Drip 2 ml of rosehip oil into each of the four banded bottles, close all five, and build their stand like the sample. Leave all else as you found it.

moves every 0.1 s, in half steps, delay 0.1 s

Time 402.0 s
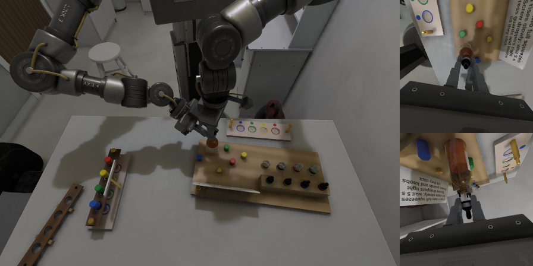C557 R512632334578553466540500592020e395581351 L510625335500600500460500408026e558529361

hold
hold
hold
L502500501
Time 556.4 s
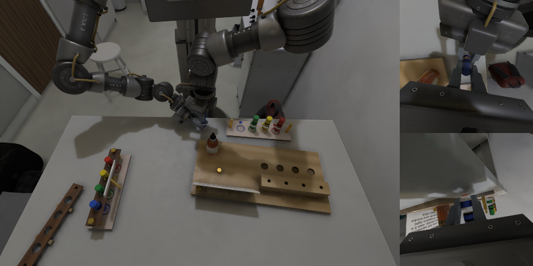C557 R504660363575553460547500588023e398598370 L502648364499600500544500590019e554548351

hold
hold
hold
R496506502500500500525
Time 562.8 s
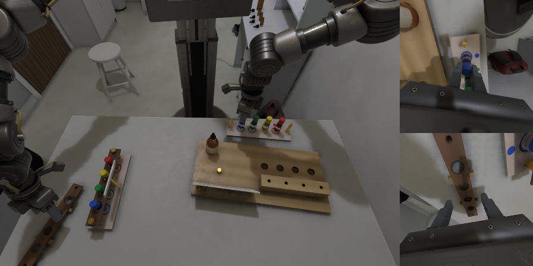C557 R383651275491594468595499470062e388553351 L542646361500600500544500590019e593545355

R500500500
hold
hold
L500502500500500500511
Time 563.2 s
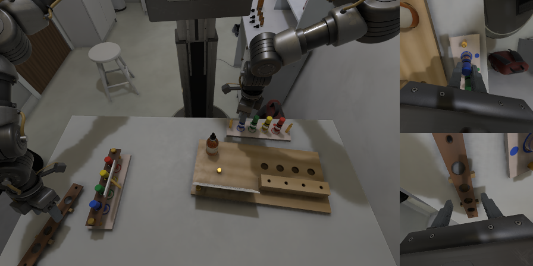C557 R383652275490594468596500470062e388554351 L542646361500600500544500590019e593545355

hold
hold
hold
R500500500
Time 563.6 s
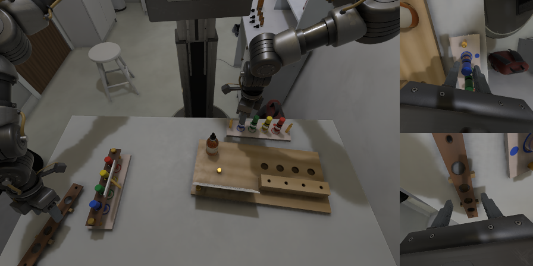C557 R383652275490594467596500470062e388554351 L542646361500600500544500590030e593545355

R499508497 L502492501
R499518495 L500482500
R498530492 L498472496
R496540486 L494464490e498464496
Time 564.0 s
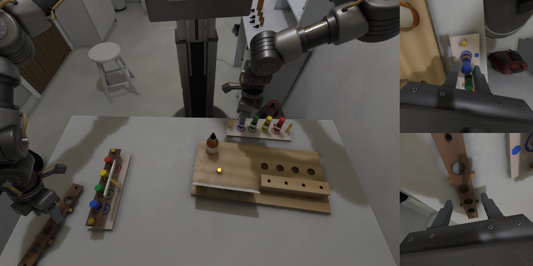C557 R383654275490594467596500470062e390556351 L542644362500600500544500590030e593544355

R496538486 L486468473e487464495
R497528489 L473478452500502500500
R499516495499500502500 L461494428
R498506499499500502460 L452506412500502500503
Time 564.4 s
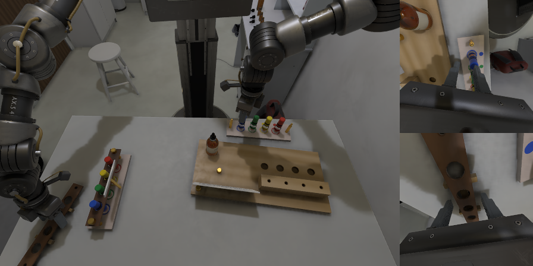C557 R382662272490594468596500470062e399565349 L538638356500600500545500589030e590538354

R500502500500500500460 L446520403
R500500500500500500460 L443530399500502500500
R500500500500500500460 L444538398500502500500
R497498501500500500460 L448542402
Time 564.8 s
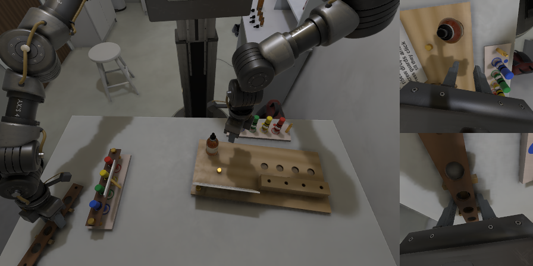C557 R382663272490594467596500471040e400566349 L527642335500600501546499589033e577541351

L454540413497502501500
L463534429497504501500
R502500501 L476524454
L487514474
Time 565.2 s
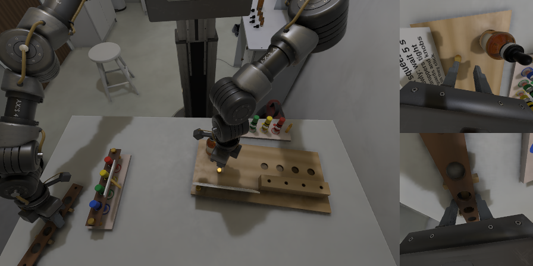C557 R382662272490594467596500471039e400566349 L517650317500600501547499588033e557548351

hold
L499502497
hold
hold
